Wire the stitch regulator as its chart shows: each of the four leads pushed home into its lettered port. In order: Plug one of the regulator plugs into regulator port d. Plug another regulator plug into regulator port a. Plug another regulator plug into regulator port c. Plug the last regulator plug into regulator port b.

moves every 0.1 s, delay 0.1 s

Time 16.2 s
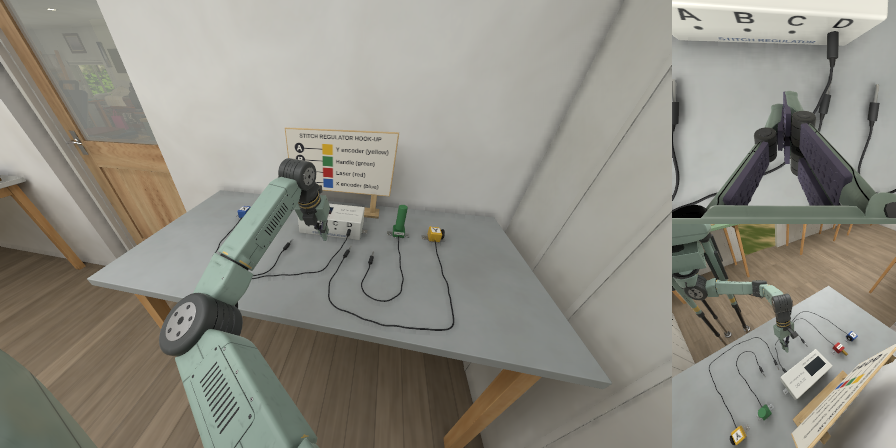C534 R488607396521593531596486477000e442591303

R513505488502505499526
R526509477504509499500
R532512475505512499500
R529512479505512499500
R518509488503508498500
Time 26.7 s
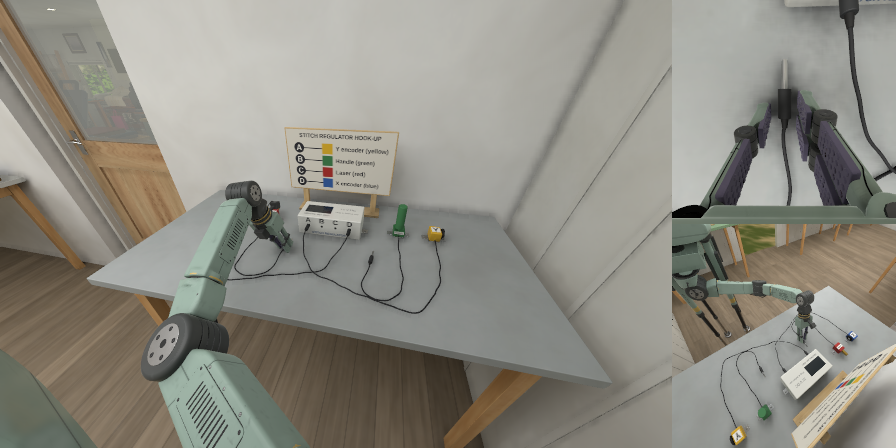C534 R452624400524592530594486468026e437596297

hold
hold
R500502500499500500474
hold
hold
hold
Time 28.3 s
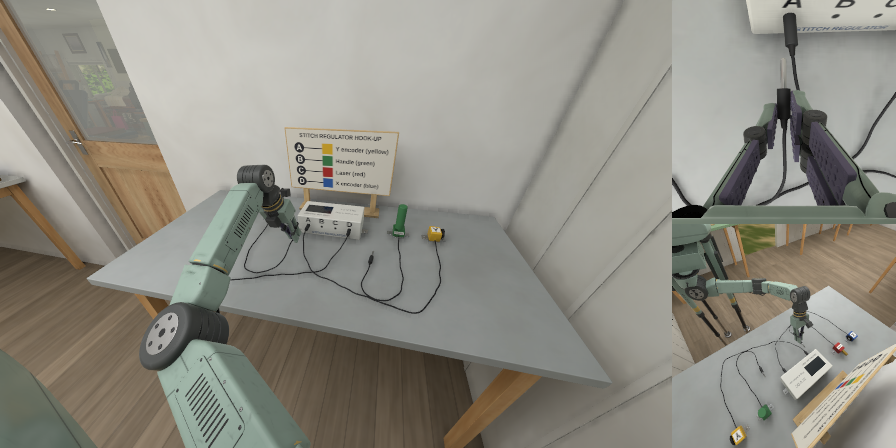C534 R466610399522592531595486472013e438590299

R545498498500496499500e510505511
R545503499500496499500
R540508500500497500500
R532511502500498500500
R520511503
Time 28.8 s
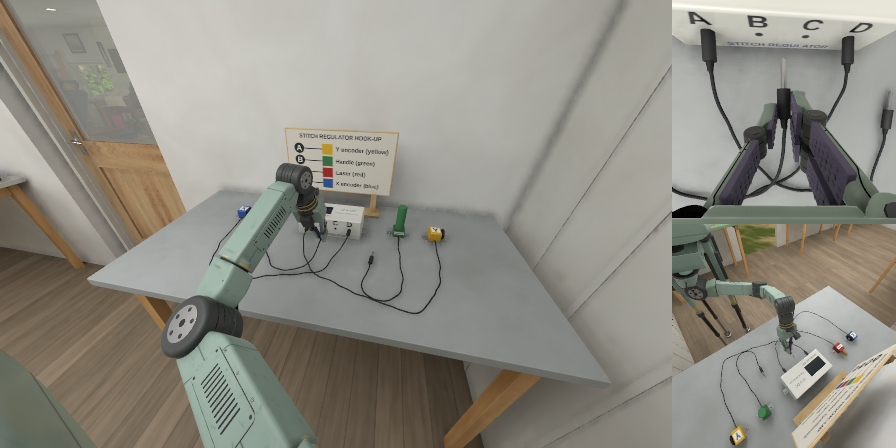C534 R489612399520593532597487478013e443593304

R510510503500499499500
R504507502
hold
hold
hold
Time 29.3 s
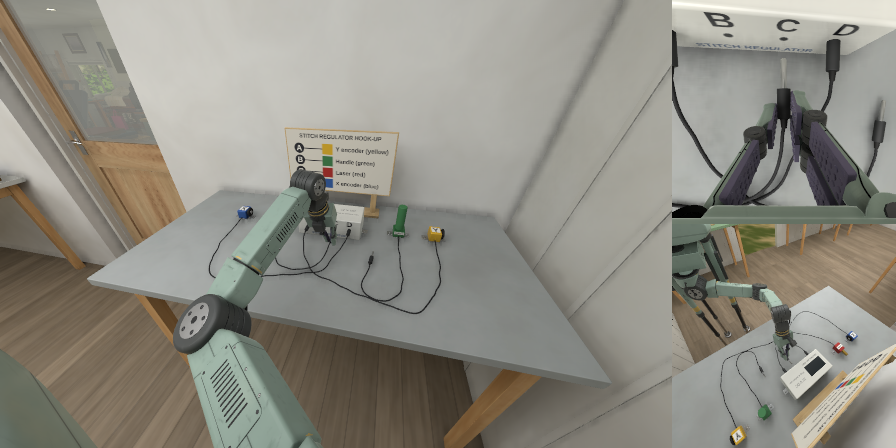C534 R493615400520592532597486480013e444595305

R501500507
R502500513500501501500
R503500513
R503500512
R503500513
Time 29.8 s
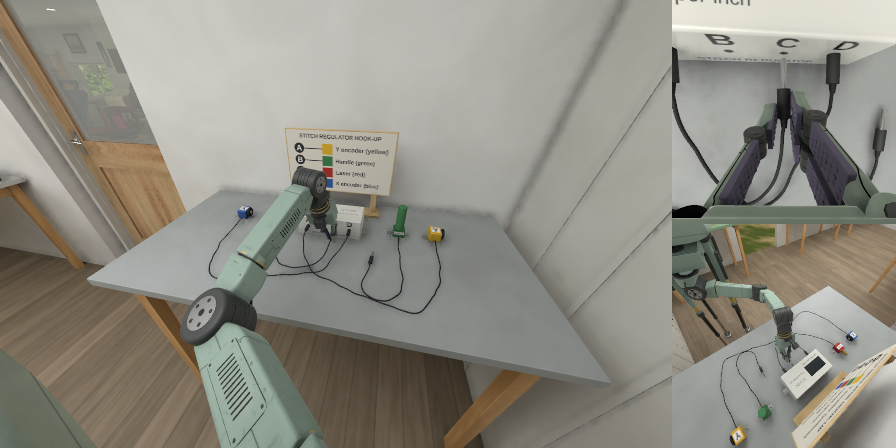C534 R494615404520593532597486479013e448593309

R504500516
R503499517500500500500
R504499517
R503500514
R503500512
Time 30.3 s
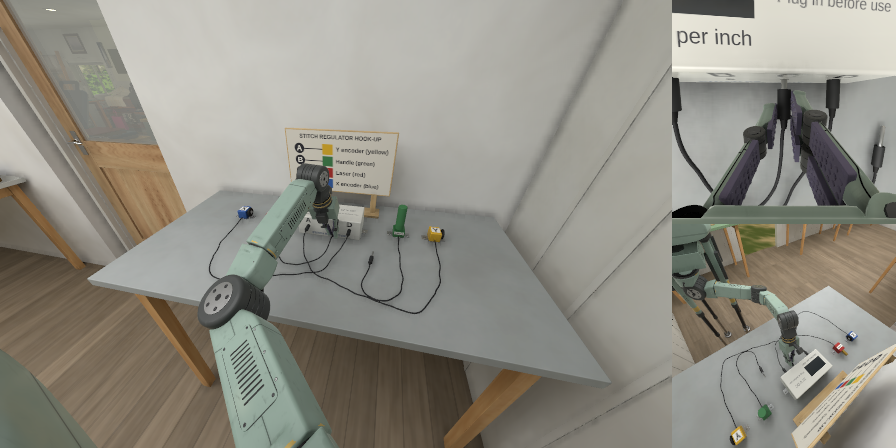C534 R495615411520593530597486479014e453590314

hold
hold
R500500501
R500500499
R500500498
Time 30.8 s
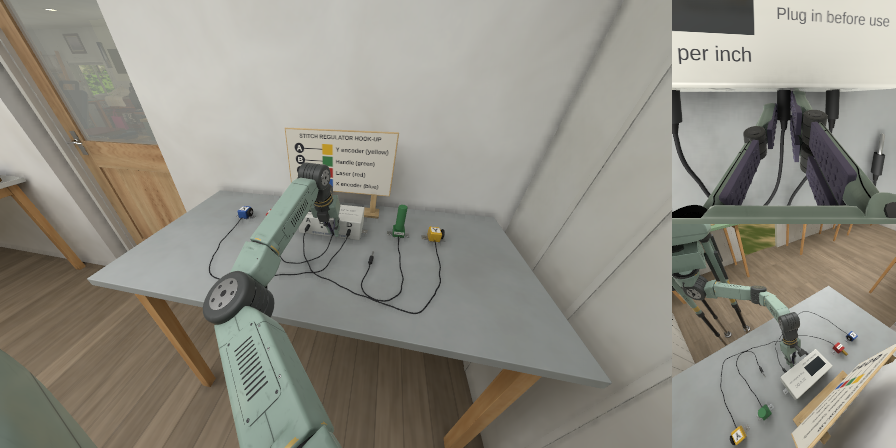C534 R496615412520593531597486479013e454590314

hold
hold
R500499499500500500513
hold
hold
